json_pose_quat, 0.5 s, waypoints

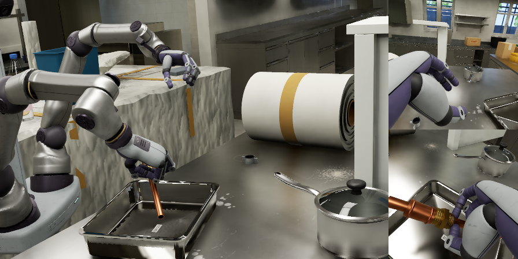R 548 -399 1033, -15 38 -91, 99 6 -13, 0, tips 17 38 113, 24 63 115, 6 32 79, -11 28 70. L 569 11 1202, 8 -73 -68, -94 18 -30, 42, tips 17 -22 137, 25 -80 138, 5 -81 138, -14 -81 134. Camera 837 -1513 1472, -15 95 -27, 99 13 -9
{"right": {"position": [0.548, -0.399, 1.033], "rotation": [0.189, -0.678, -0.705, -0.087], "gripper": 0.000, "thumb": [0.017, 0.038, 0.113], "index": [0.024, 0.063, 0.115], "middle": [0.006, 0.032, 0.079], "ring": [-0.011, 0.028, 0.070]}, "left": {"position": [0.569, 0.011, 1.202], "rotation": [0.197, 0.540, -0.741, 0.347], "gripper": 0.042, "thumb": [0.017, -0.022, 0.137], "index": [0.025, -0.080, 0.138], "middle": [0.005, -0.081, 0.138], "ring": [-0.014, -0.081, 0.134]}}

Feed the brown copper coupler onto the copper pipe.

{"right": {"position": [0.547, -0.401, 1.008], "rotation": [0.135, -0.679, -0.719, -0.063], "thumb": [0.018, 0.044, 0.108], "index": [0.023, 0.054, 0.110], "middle": [0.005, 0.032, 0.079]}, "left": {"thumb": [0.016, -0.022, 0.137]}}
